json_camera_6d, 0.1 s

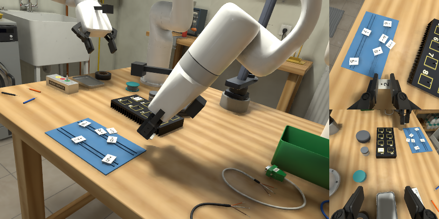R -208 -206 793, 33 94 -8, -67 18 -72, 80. L -29 33 520, -58 68 46, 29 -35 89, 24. Camera 304, 15 -90 -40
{"right": {"position": [-0.208, -0.206, 0.793], "rotation": [0.662, -0.292, -0.690, -0.672, 0.175, -0.719], "gripper": 0.080}, "left": {"position": [-0.029, 0.033, 0.520], "rotation": [-0.764, -0.646, -0.002, 0.292, -0.349, 0.890], "gripper": 0.024}}

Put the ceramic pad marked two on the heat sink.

{"right": {"position": [-0.208, -0.206, 0.793], "rotation": [0.662, -0.292, -0.690, -0.672, 0.176, -0.719], "gripper": 0.080}, "left": {"position": [-0.030, 0.021, 0.530], "rotation": [-0.804, -0.578, -0.139, 0.114, -0.380, 0.918], "gripper": 0.018}}
